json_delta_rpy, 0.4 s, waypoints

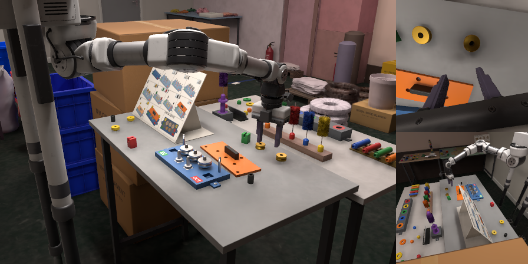R 755 -253 77, -1 1 -100, 35 -94 -1, 52. Base. Camera -27 -1035 550, 50 78 -38, 84 -55 0

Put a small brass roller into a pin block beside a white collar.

{"arm": {"position": {"x": 51.7, "y": -13.6, "z": -30.1}, "rotation": {"roll": -0.2, "pitch": -0.4, "yaw": -5.3}}}
